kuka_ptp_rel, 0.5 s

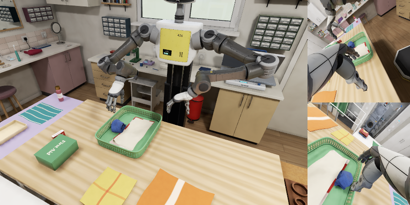R joints 37 44 -49 123 21 -89 68, 610 -176 1046, 3 0 -100, 100 -2 3, 87, tips 10 0 134, 25 103 136, 6 103 135, -11 103 131. L joints 53 71 -71 133 76 -42 -9, 479 169 1032, 0 0 -100, -17 98 0, 97, tips 9 6 134, 25 -108 135, 7 -107 136, -12 -108 131. Torso joints 875. Base. Camera 1340 360 1658, -77 -32 -55, -40 92 2

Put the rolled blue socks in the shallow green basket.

R: PTP_REL {A1 0.19, A2 0.00, A3 0.13, A4 0.27, A5 0.23, A6 -0.40, A7 0.04}
R: GRIP(86.8)
L: PTP_REL {A1 -0.03, A2 0.00, A3 -0.01, A4 0.00, A5 -0.05, A6 0.02, A7 0.01}
L: GRIP(96.9)
